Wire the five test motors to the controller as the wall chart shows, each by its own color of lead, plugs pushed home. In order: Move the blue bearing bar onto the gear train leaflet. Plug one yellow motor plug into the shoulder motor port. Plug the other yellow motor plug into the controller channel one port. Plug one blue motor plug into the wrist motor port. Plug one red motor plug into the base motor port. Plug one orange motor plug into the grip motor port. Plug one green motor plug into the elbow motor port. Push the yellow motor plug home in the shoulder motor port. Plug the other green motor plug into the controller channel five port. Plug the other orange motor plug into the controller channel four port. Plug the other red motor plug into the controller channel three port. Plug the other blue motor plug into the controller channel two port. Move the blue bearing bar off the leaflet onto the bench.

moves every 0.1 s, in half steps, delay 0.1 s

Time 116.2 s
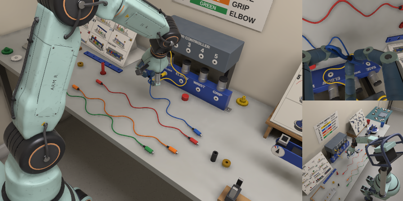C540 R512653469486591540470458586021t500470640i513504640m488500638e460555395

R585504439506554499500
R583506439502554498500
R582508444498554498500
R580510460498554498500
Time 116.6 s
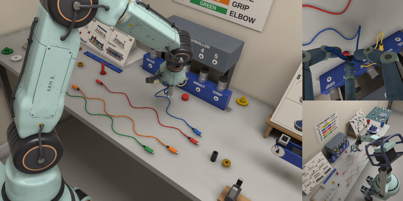C540 R533654455506589545511454588021t500470640i513504640m488500638e461555392

R576514483500554498500
R569518518500552498500
R560520547500550498500
R545518555500540498500
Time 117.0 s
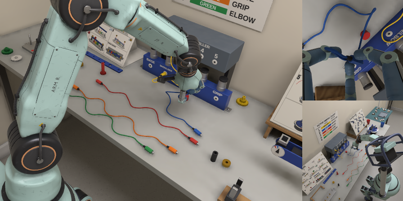C540 R548657455521589541541454579021t500470640i513504640m488500638e466557394

R530514545500528498500
R515508524500514500500
R505502509
R498500502502500498500
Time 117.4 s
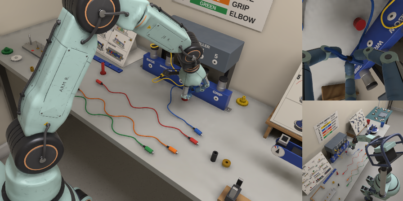C540 R554660462528589536554455571021t500470640i513504640m488500638e471561400

R498500502502500498500
hold
R500500500
hold
hold
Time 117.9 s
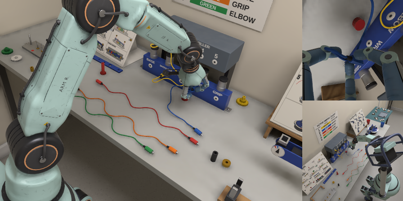C540 R554660462528589537554454570021t500470640i513504640m488500638e471561400

hold
hold
hold
hold
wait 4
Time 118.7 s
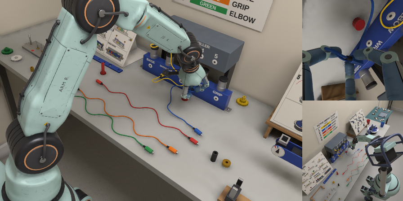C540 R554660462528589537554454570021t500470640i513504640m488500638e471561400

hold
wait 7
R499518504498496502500
R496538513498492502500
R497554523498488502500
